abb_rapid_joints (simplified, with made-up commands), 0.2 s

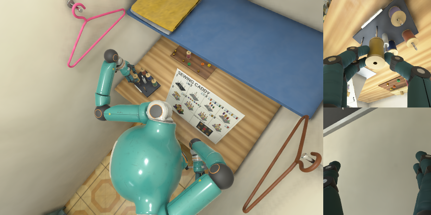R joints 137 -11 -124 102 131 -114 39, 266 -113 109, 17 -99 -1, 35 7 -93, 126, tips 0 -75 146, 12 74 147, -12 74 147. L joints -57 1 99 116 -77 109 27, -172 503 157, 27 2 -96, -9 100 0, 23, tips 0 20 145, 12 -20 146, -12 -20 147. Torso joints 412. Base. Camera 166 38 1073, -15 28 -95, 99 10 -13
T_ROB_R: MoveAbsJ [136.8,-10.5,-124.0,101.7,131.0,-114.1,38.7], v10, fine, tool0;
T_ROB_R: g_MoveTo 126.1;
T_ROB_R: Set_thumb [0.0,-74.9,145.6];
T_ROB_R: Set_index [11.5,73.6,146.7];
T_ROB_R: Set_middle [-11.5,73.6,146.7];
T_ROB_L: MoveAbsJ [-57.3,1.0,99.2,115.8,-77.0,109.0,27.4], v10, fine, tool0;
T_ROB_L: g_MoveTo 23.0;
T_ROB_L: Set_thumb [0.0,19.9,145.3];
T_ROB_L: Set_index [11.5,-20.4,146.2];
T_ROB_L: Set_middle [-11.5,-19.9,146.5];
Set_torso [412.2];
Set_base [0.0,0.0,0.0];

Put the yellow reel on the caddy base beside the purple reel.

T_ROB_L: MoveAbsJ [-57.2,1.2,98.7,116.0,-77.5,109.0,27.7], v20, fine, tool0;
T_ROB_L: g_MoveTo 8.1;
T_ROB_L: Set_thumb [0.0,9.0,141.4];
T_ROB_L: Set_index [11.5,-11.9,143.4];
T_ROB_L: Set_middle [-11.5,-11.8,144.0];
Set_base [-0.1,0.0,0.0];
